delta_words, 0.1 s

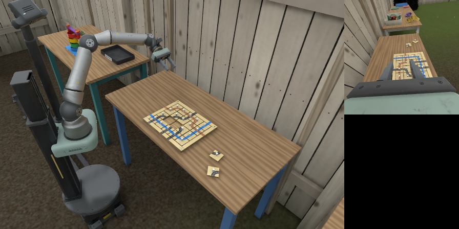R -12 707 1285, 57 48 -67, -76 0 -65, 46. Base. Camera 1809, 0 64 77, 100 0 0

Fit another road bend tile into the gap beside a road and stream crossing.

R right 15 near 35 tipaway 1 ccw 1 tipleft 1 close 15
